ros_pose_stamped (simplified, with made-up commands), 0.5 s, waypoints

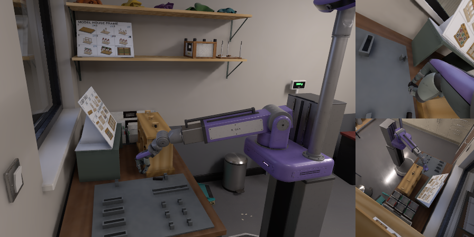R 675 -205 85, 0 0 -100, 83 -56 0, 0, tips 15 39 121, 16 60 122, 7 32 70, -8 28 64, -17 31 57. Base. Camera 821 924 757, -27 -91 -31, -96 28 3
pose: {position: {x: 0.6749, y: -0.2050, z: 0.0852}, orientation: {x: 0.883, y: 0.469, z: -0.002, w: 0.000}}
gripper: {position: 0.0000}
thumb: {thumb_x: 0.0151, thumb_y: 0.0385, thumb_z: 0.1214}
index: {index_x: 0.0160, index_y: 0.0604, index_z: 0.1219}
middle: {middle_x: 0.0069, middle_y: 0.0322, middle_z: 0.0699}
ring: {ring_x: -0.0077, ring_y: 0.0284, ring_z: 0.0639}
little: {little_x: -0.0171, little_y: 0.0314, little_z: 0.0566}
base: {forward: 0.0000, left: 0.0000, turn_left: 0.000}

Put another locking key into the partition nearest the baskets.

pose: {position: {x: 0.6918, y: -0.2579, z: 0.2254}, orientation: {x: 0.845, y: 0.534, z: -0.027, w: -0.012}}
thumb: {thumb_x: 0.0170, thumb_y: 0.0517, thumb_z: 0.1160}
index: {index_x: 0.0179, index_y: 0.0469, index_z: 0.1182}
middle: {middle_x: 0.0069, middle_y: 0.0321, middle_z: 0.0696}
ring: {ring_x: -0.0078, ring_y: 0.0285, ring_z: 0.0625}
little: {little_x: -0.0165, little_y: 0.0310, little_z: 0.0579}
base: {forward: -0.0001, left: 0.0000, turn_left: 0.000}
